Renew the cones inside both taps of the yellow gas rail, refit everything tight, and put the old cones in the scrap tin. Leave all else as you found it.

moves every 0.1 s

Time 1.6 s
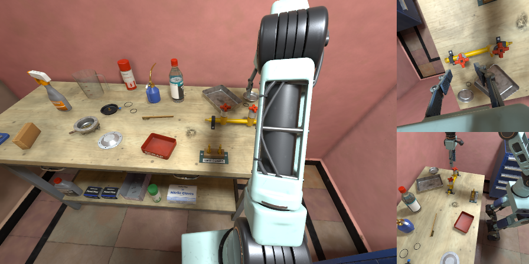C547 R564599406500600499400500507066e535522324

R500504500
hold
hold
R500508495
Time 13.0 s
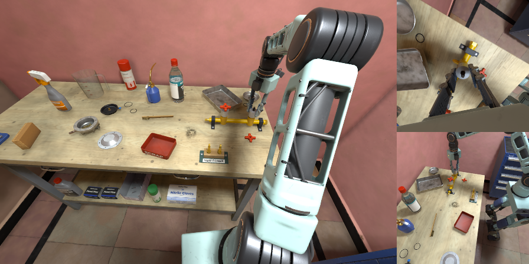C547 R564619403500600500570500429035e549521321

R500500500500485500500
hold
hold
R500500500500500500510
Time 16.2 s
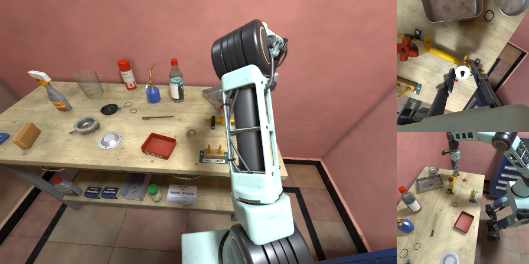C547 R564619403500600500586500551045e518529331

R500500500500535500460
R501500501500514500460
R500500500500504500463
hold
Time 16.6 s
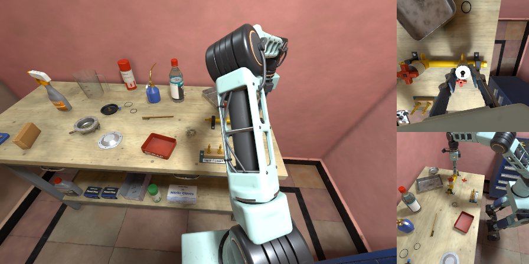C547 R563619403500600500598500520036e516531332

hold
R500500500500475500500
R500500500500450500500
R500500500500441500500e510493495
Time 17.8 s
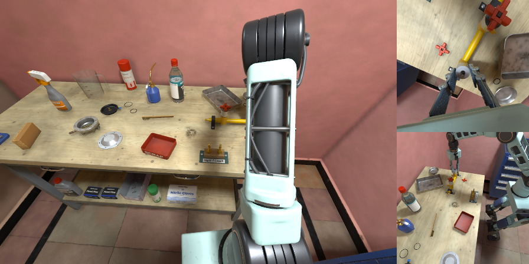C547 R563619403501600500428500569036e530523326

R500500500500442501500
R500500500500441501500
R500500500500441500500e510499498
R500500500500441500500
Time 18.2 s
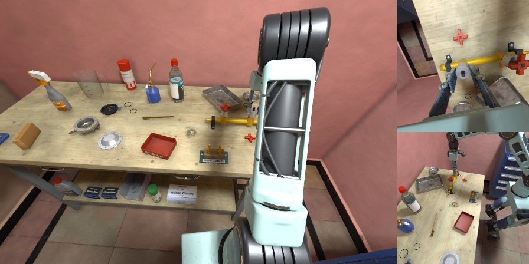C547 R563619403500600500400500499036e535522324

R500500500500441500500
R500500500500441501500
R500500500500441501500
R500500500500442500500
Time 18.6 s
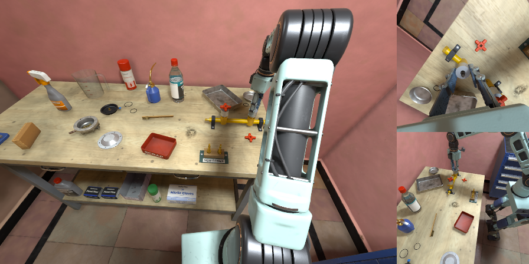C547 R564619403500600500448500415036e541521322

R500500500500441500500
R500500500499441500500
R500500500499441500500
R500500500500441501500
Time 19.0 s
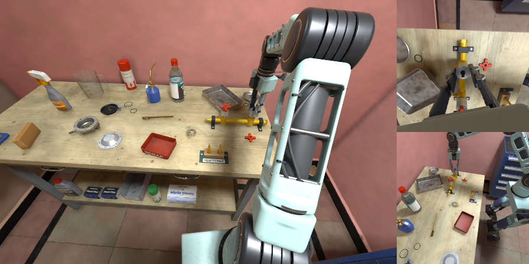C547 R564619403501600500534500406036e547521321

R500500500500445501510
R500500500500464500509
R500500500500485500500
hold
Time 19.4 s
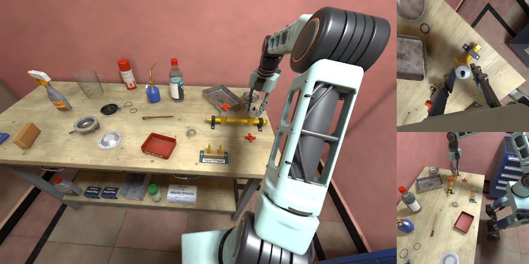C547 R564619403501600500579500438045e550521320

hold
hold
hold
R500500500500525500500
R500500500500550500500
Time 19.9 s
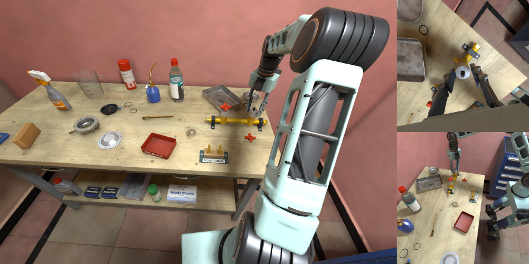C547 R564619403500600500569500427045e549521320

R500500500500558500500e484499505
R500500500500559500500
R499500501500558500500
R500500500500559500500
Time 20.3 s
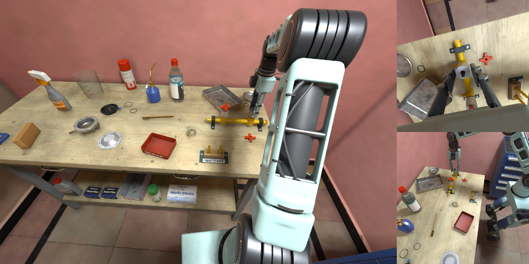C547 R563619403500600500487500401045e543521322

R500500500500559500500
R500500500500559500500
R500500500499559500500
R500500500499559500500
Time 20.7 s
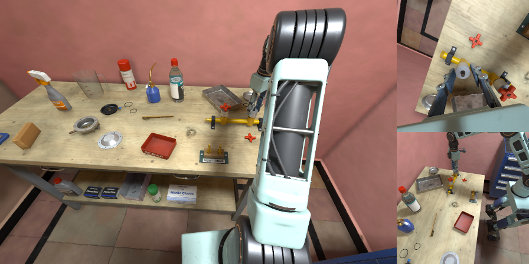C547 R564619403500600500414500448045e538521323

R500500500500559500500
R500500500500559499500
R500500500500560500500
R500500500500559500500
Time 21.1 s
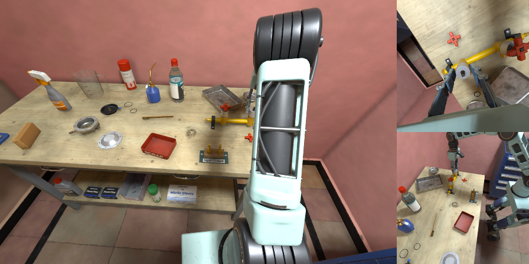C547 R563619403500600500403500525045e533522325

R501500500500558500500
R500500500500559500500e483505506
R500500500500559500500
R499500500500559500500
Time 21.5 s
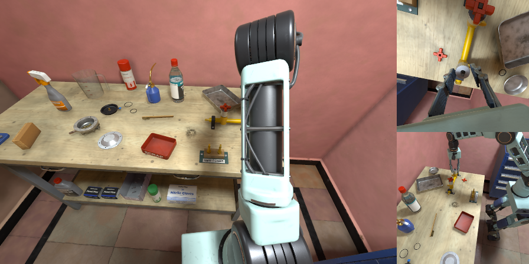C547 R564619403500600500468500595045e526524327

R500501500499559500500
R500501500499559500500
R500500500500559499500
R500500500500558499500
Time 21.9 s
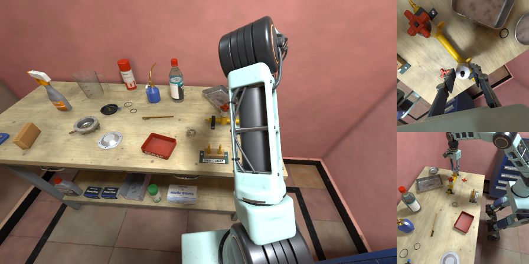C547 R563619403500600500555500583045e521527329

R500500500500559500500
R501500500500555500460
R500500500500536500460
R500500500500515500460
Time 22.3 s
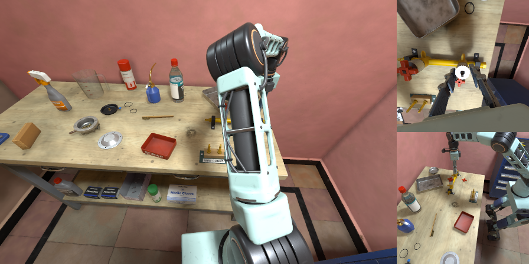C547 R564619403500600500597500524037e516530332

R500500500500504500463
hold
hold
hold
hold
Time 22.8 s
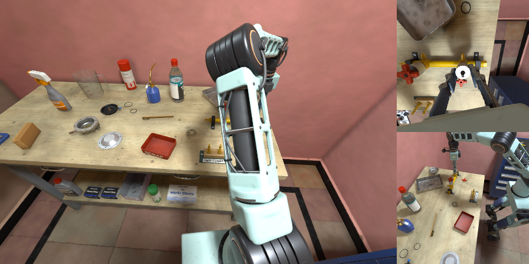C547 R563619403500600500598500520036e516530331

R500500500500475500500
R500500500500450500500e508494496
R500500500500441500500
R500500500500441500500
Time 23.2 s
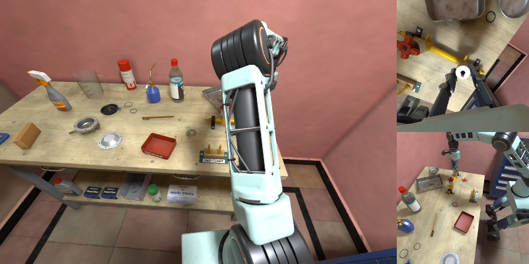C547 R563619403500600500570500572036e519528330

R500500500500441500500
R500500500500441500500
R500500500500442501500
R500500500500441501500
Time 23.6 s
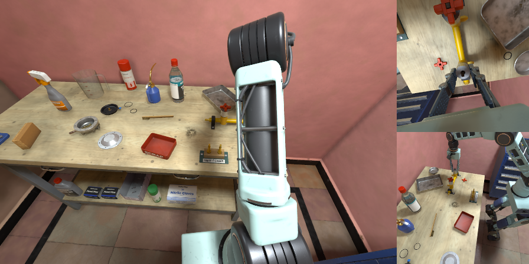C547 R563619403500600500487500599036e525525328

R500500500500441501500
R500500500500442501500
R500500500500441500500
R500500500500441500500
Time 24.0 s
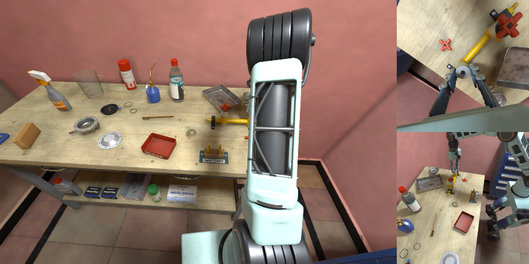C547 R563619403500600500415500552036e531522325

R500500500500441501500e511498497
R500500500500441500500
R500500500500440500500
R500500500500441501500
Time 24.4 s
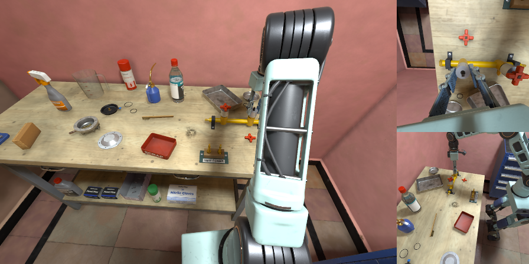C547 R563619403500600500406500466036e536521324

R500500500500441500500
R500500500500442500500
R500500500499441500500
R500500500500441500500
